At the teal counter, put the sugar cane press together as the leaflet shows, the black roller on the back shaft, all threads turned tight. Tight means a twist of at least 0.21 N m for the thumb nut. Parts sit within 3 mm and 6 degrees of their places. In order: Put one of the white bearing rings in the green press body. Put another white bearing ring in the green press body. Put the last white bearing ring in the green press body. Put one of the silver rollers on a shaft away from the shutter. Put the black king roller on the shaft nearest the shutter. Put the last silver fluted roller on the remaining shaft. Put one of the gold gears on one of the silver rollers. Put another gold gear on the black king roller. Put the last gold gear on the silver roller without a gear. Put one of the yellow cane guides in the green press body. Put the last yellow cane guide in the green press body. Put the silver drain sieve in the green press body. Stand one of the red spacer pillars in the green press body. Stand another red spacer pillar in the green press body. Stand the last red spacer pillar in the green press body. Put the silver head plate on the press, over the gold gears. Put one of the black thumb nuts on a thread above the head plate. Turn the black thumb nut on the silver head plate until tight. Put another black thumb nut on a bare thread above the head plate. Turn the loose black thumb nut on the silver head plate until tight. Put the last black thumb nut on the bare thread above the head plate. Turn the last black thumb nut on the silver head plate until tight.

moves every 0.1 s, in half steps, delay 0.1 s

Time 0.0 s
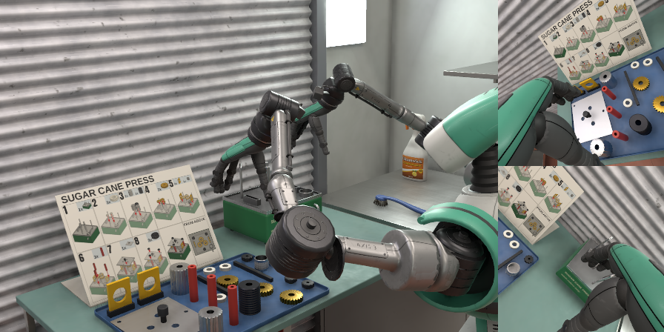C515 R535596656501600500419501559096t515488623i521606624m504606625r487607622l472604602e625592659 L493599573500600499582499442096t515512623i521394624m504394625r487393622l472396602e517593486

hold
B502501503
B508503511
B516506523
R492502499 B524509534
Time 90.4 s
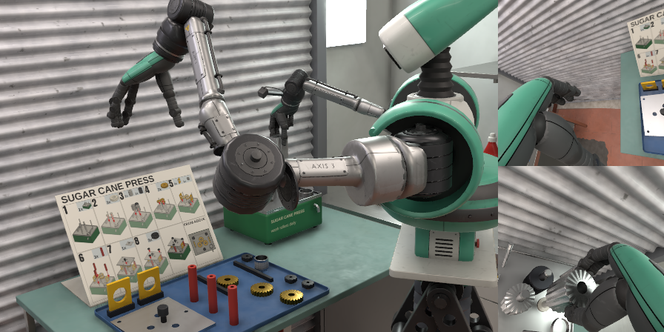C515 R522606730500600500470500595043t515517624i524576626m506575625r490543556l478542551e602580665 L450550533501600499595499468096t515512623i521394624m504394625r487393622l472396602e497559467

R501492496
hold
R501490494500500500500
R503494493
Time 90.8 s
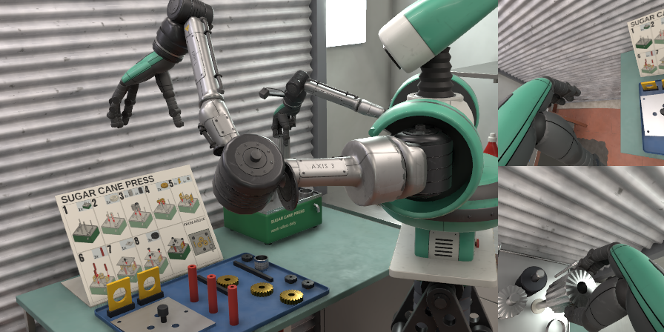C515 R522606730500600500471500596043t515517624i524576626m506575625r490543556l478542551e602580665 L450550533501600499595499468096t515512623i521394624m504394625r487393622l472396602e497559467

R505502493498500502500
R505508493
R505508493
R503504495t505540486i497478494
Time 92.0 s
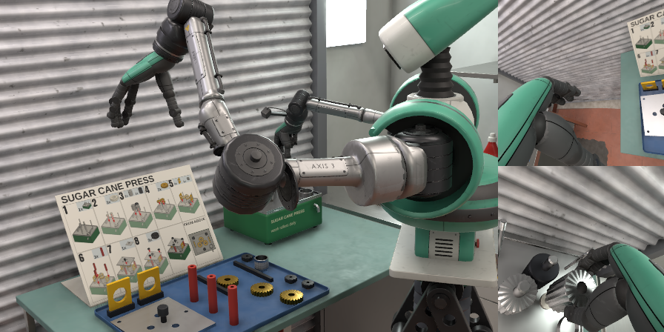C515 R523625730499600500471500596043t515517624i524576625m506575625r490543556l478542551e606584664 L450550533501600499595499468096t515512623i521394624m504394625r487393622l472396602e497559467

R501542496
R501526496
R501518496
R501510496
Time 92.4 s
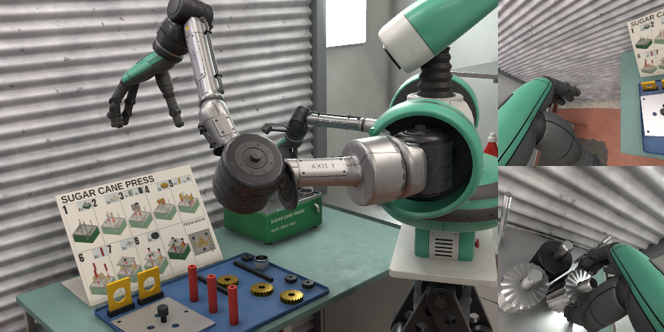C515 R523635730499600500471500596043t515517624i524576625m506575625r490543556l478542551e606587663 L450550533501600499595499468096t515512623i521394624m504394625r487393622l472396602e497559467

hold
hold
hold
R499502496t503531492i498483497m500486496
Rt501511498i499494499m500495499
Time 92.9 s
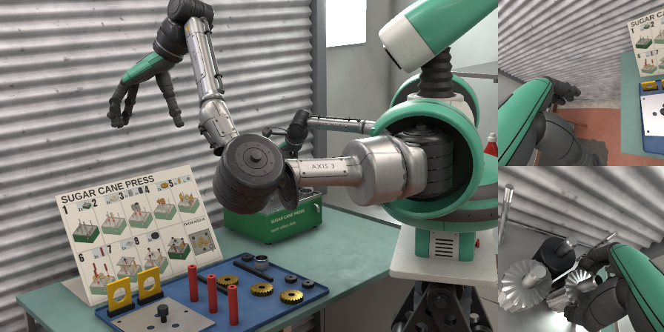C515 R523636730499600500471500596044t515517624i524576625m506575625r490543556l478542551e606587663 L450550533501600499595499468096t515512623i521394624m504394625r487393622l472396602e497559467

R501500496t500499500i500501500m500501500
R500500498i500501500m500501500
Rt500498500i500501500m500501500
Rt500498500i500502500m500501500
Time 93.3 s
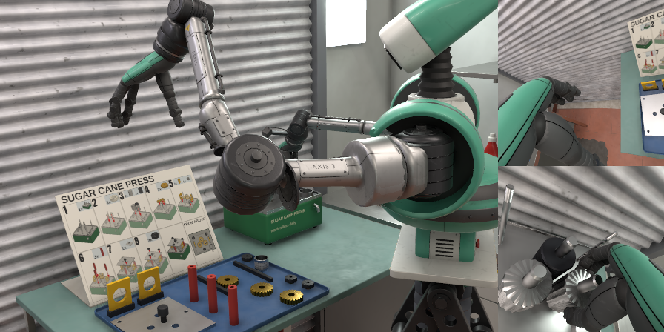C515 R523636729499600500471500596048t515515624i524579626m506577626r490543556l478542551e605587663 L450550533501600499595499468096t515512623i521394624m504394625r487393622l472396602e497559467

Rt500494500i500505500m500505500r500499501l500499501
R502500498t500492500i500509500m500510500r500500503
Rt500495500i500506500r500498506l500499504
Ri500501500m500503500r500499504
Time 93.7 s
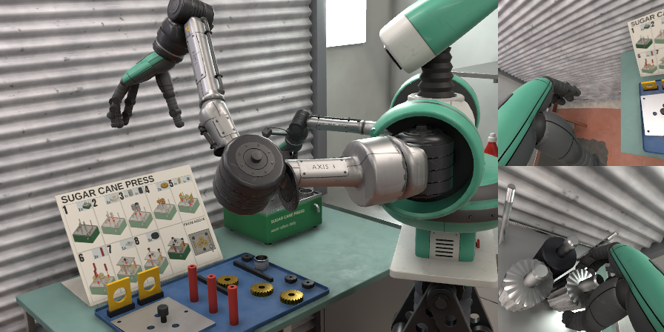C515 R523636729499600500471500596063t515508624i524587626m506586626r490542559l478540552e606587663 L450550533501600499595499468096t515512623i521394624m504394625r487393622l472396602e497559467

Rt500501500r500497504l501499506
Ri500498500m500498500r500498504
R500498500l501499504
Rl500500502
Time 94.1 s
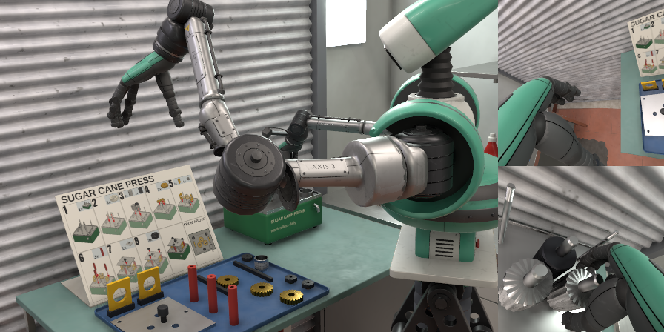C515 R523636729499600500471500596061t515509624i524585626m506585626r490539564l479539558e606587663 L450550533501600499595499468096t515512623i521394624m504394625r487393622l472396602e497559467

R500494500r500501501
R500476500r500501501
R500452500
R502424500
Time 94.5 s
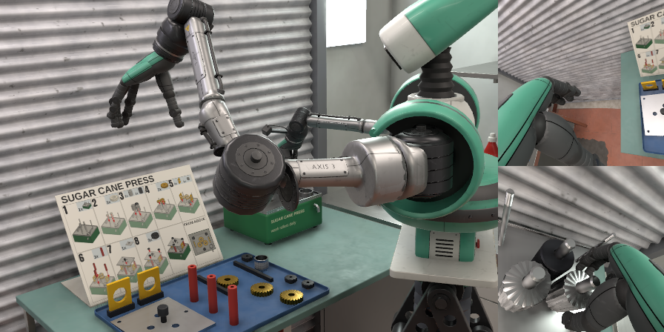C515 R523632729499600500471500596061t515509624i524585626m506585626r490540566l478539559e606586664 L450550533501600499595499468096t515512623i521394624m504394625r487393622l472396602e497559467

R501406496
R497396484
R494406467500496500500
R489442447500484500500
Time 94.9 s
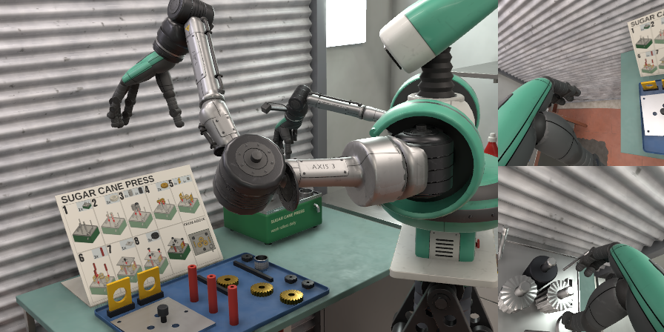C515 R523613726499600500470499595061t515509624i524585626m506585626r490540566l478539559e606581665 L450550533501600499595499468096t515512623i521394624m504394625r487393622l472396602e497559467

R488482431500472500500t500499500e539470503
R485520415500464500500e549464501
R483540405498462500500i500501500e549462499
R480554400498464500500e536460500
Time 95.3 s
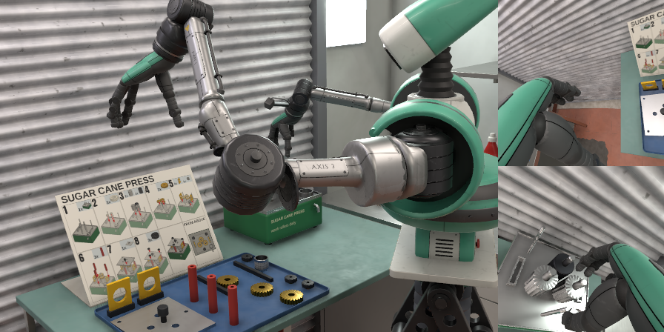C515 R520613710499600501450499586062t515508624i524585626m506585626r490540566l478539559e615574666 L450550533501600499595499468096t515512623i521394624m504394625r487393622l472396602e497558467

R480556400498464500500t500499500m500501500
R480554400498464500500
R480556400498464498500
R480556400498466500500
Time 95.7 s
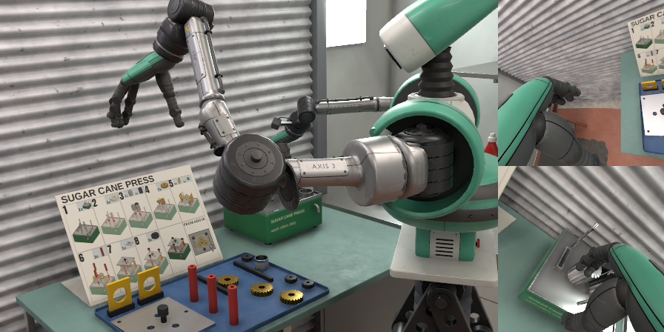C515 R516624690500600500430500571063t515508624i524586626m506586626r490540566l478539559e618569665 L450550533501600499595499468096t515512623i521394624m504394625r487393622l472396602e497558467

R480554400498466500500t500499500i500501500m500501500
R480552400500466500500
R480554400500464500500t500499500
R481554402500464500500
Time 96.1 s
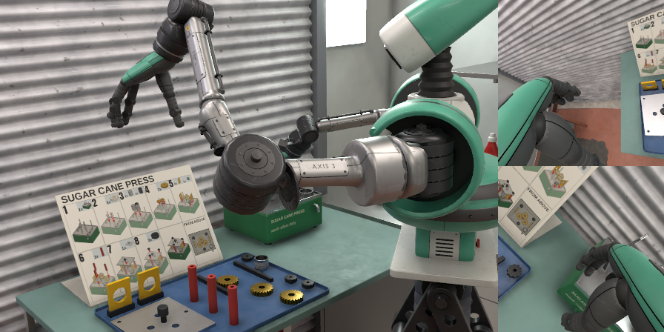C515 R512636670500600500415500552064t515507624i524586626m506587626r490540566l478539559e617576665 L450550533501600499595499468096t515512623i521394624m504394625r487393622l472396602e497558467

R481554402498464500500t500499500i500501500m500501500
R481552402498466500500
R481552402500466502500t500499500
R480552400500466502500
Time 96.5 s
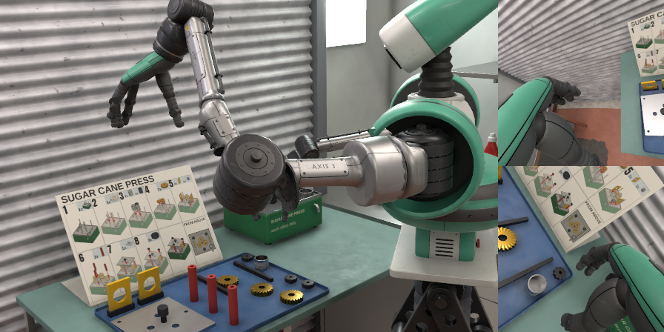C515 R509645652500600499406501533066t515507624i524587626m506587626r490540566l478539559e615585663 L450550533501600499595499468096t515512623i521394624m504394625r487393622l472396602e497558467

R480552400500466500500t500499500i500501500m500501500
R481552402500466500500
R481552402500464500500t500499500
R481552402500464500500
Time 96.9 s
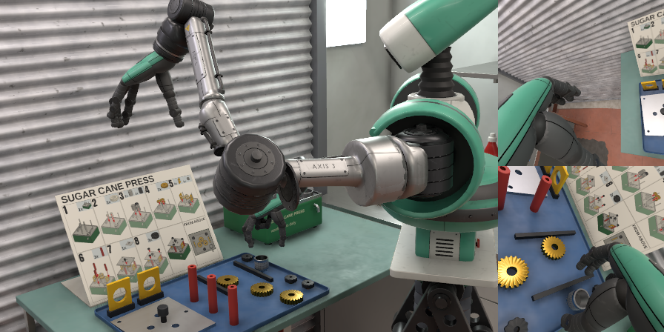C515 R504657630500600500400500506067t515506625i524588626m506588626r490540566l478539559e608601656 L450550533501600499595499468096t515512623i521394624m504394625r487393622l472396602e497558467

R481554404500466500500
R484554420500472502500
R489552439498478502500
R494534467
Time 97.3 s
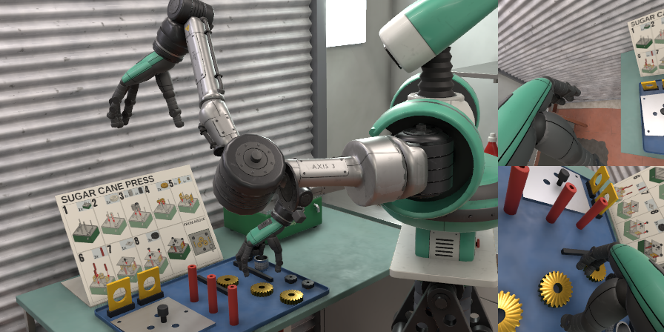C515 R501668613500600500401500485068t515506625i524588626m506588626r490540566l478539559e602610650 L450550533501600499595499468096t515512623i521394624m504394625r487393622l472396602e497558467

hold
R500500500500500500500
hold
hold
R502512502
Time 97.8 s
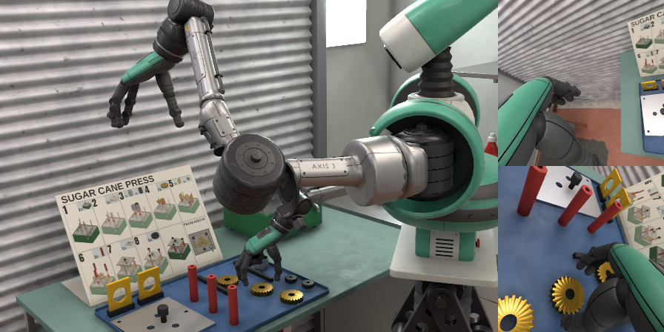C515 R501670612500600500401500484068t515506625i524588626m506588626r490540566l478539559e601611649 L450550533501600499595499468096t515512623i521394624m504394625r487393622l472396602e497558467

R502524502t500502500i500498500m500497500
R502530502t500504500i500496500m500495500
R500526500
R500516500t500504500i500496500m500495500
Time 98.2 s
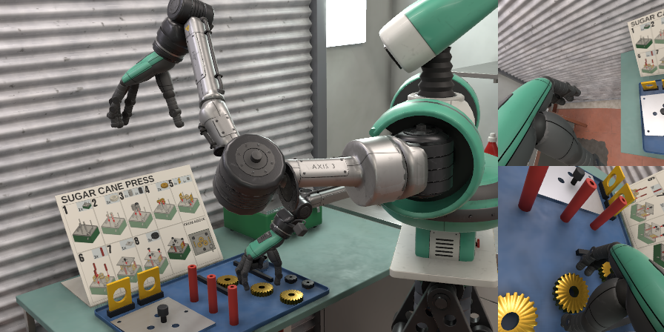C515 R501675612500600500401500484062t515508625i524585626m506585626r490540566l478539559e602612648 L450550533501600499595499468096t515512623i521394624m504394625r487393622l472396602e497558467

R500506500t500504500i500496500m500495500
Rt500504500i500496500m500495500
Rt500504500i500495500m500494500
Rt500504500i500495500m500494500
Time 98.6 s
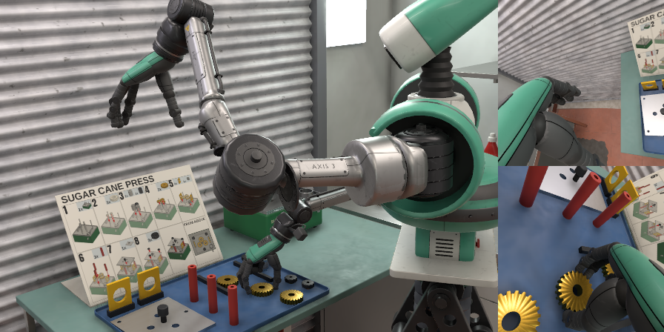C515 R501676612500600500401500484053t515512625i524581626m506579626r490540566l478539559e602612648 L450550533501600499595499468096t515512623i521394624m504394625r487393622l472396602e497558467

Rt500499500i500495500m500499500
Rt500504500i499498500m500497499
Rt501514499i499494499m500493498r500500498l500500498
Rt502525496i499490498m500488496r500500497
Rt502527495i499488498m500487496l501500497
Rt502528494i499486498m500485496r500500497
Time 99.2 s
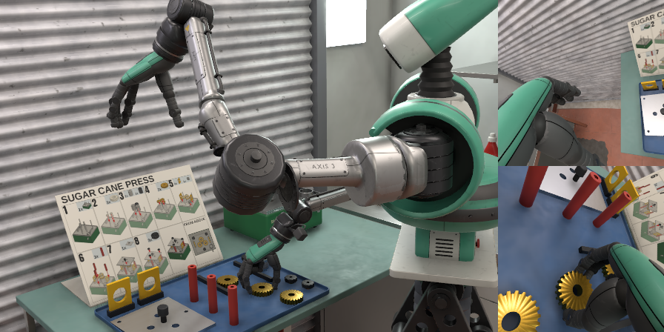C515 R501676612500600500401500484048t515514625i524577625m506577625r490540564l478539558e602612648 L450550533501600499595499468096t515512623i521394624m504394625r487393622l472396602e497558467

Rt502527494r500500497l501501498
R500496500l501501498
R500478500r500500497l500500498
R501454504l500500498
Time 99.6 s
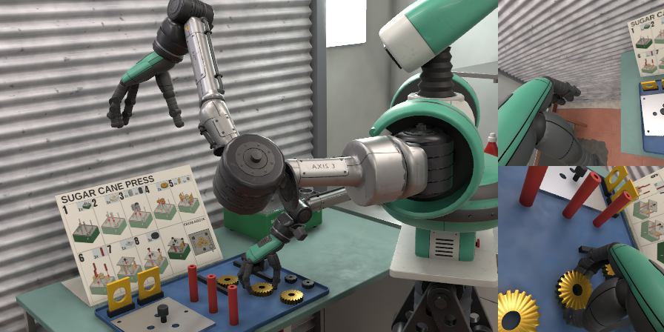C515 R501675612500600500401500484048t515514624i524577626m506576625r490540560l479540555e602612648 L450550533501600499595499468096t515512623i521394624m504394625r487393622l472396602e497558467

R502426522500504502500
R503412542502510500500i498486497r500501498l500501498
R506414566500514500500e515446540
R506424582500518500500e520440541
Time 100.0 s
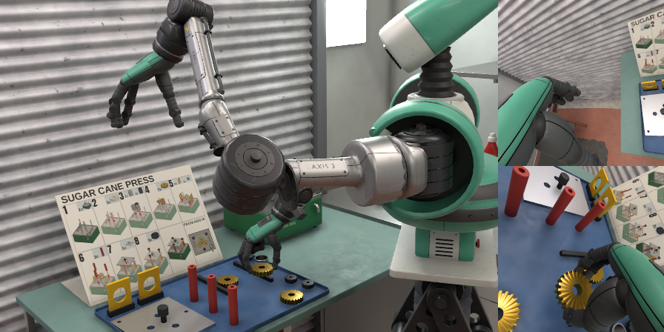C515 R501660619500600500401500489048t515514624i524577625m506576625r491541558l479541552e604605654 L450550533501600500595499468096t515512623i521394624m504394625r487393622l472396602e497558467

R509432594500520500500r499501499l500501499
R509434596500520500500
R509434596500520500500
R509434596500520500500r500501499l500500499
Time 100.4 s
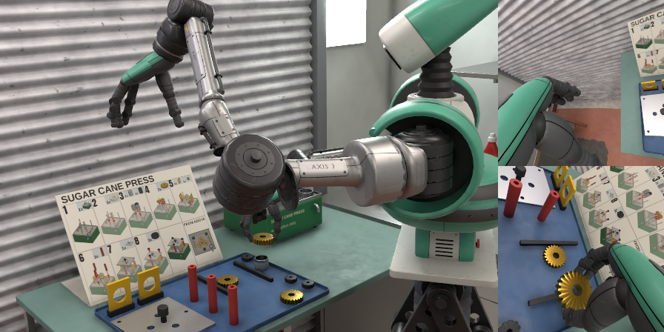C515 R503647639500600500400500504048t515514624i524577625m506576625r490542557l478542552e609592661 L450550533501600499595499468096t515512623i521394624m504394625r487393622l472396602e497559467

R507436598500522500500
R508440600500522500500
R508444600502522498500
R510446602502522498500
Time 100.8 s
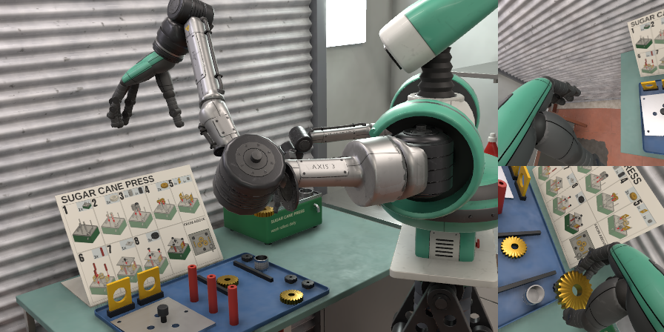C515 R504635659500600500402500519048t515514624i524577625m506576625r490542556l478542551e613582664 L450550533501600499595499468096t515512623i521394624m504394625r487393622l472396602e497559467

R510448602500522500500
R510452604500522500500
R509454606502522500500
R509460608502522500500
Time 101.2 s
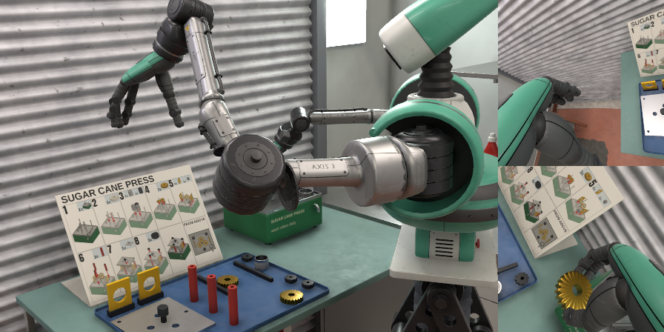C515 R506625680500600500406500534048t515514624i524577625m506576625r490542556l478542551e614577665 L450550533501600499595499468096t515512623i521394624m504394625r487393622l472396602e497559467

R509462608502524500500
R509466608500524500500
R509466608500524500500
R509468606502522500500
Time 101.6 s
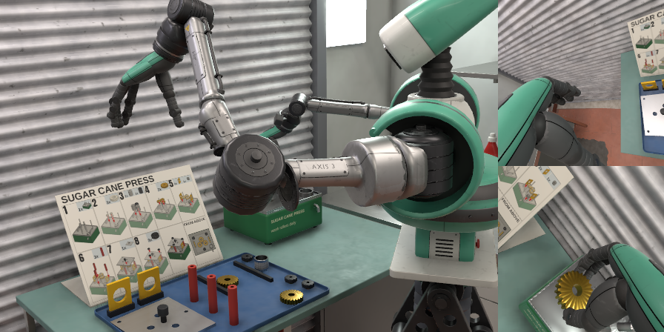C515 R508618702500600500413500549048t515514624i524577625m506576625r490542556l478542551e609579665 L450550533501600499595499468096t515512623i521394624m504394625r487393622l472396602e497559467

R508482592502520500500
R507496574502516500500
R503502542502510500500
R501500516
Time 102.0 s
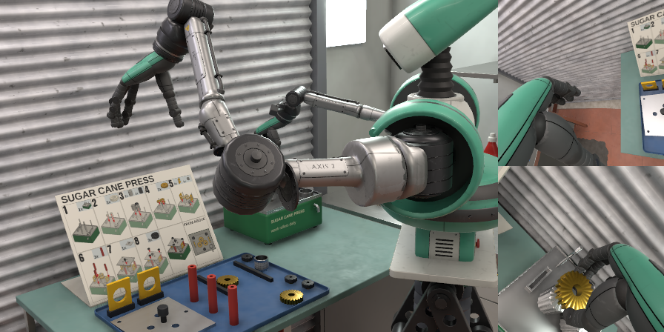C515 R509616718500600500419500558048t515514624i524577625m506576625r490542556l478542551e603582665 L450550533501600499595499468096t515512623i521394624m504394625r487393622l472396602e497559467

hold
hold
hold
R500508500502500502500
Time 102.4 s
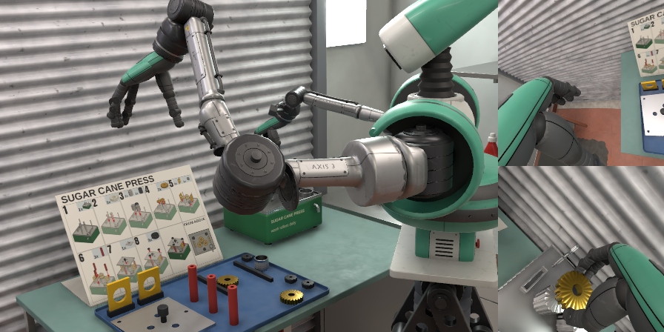C515 R509617718501600501419500558048t515514624i524577625m506576625r490542556l478542551e603582665 L450550533501600499595499468096t515512623i521394624m504394625r487393622l472396602e497559467

R502516502
R502518502500500502500t500527494i499487498r500501500
R502512500
R500510500
